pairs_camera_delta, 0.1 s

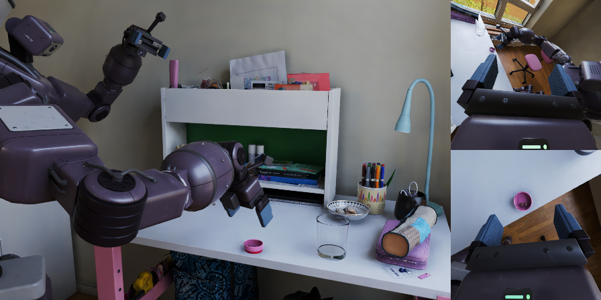R 58 155 1004, 32 80 50, 73 12 -67, 94. L -235 -335 1317, 45 38 -81, -76 -31 -57, 94. Camera 1152, -1 -98 -21

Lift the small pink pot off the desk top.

R: position x=+11 y=+32 z=+19 rotation rx=-2.0 ry=+0.6 rz=+2.2 | L: position x=-1 y=-1 z=+0 rotation rx=+0.0 ry=+0.0 rz=-0.1
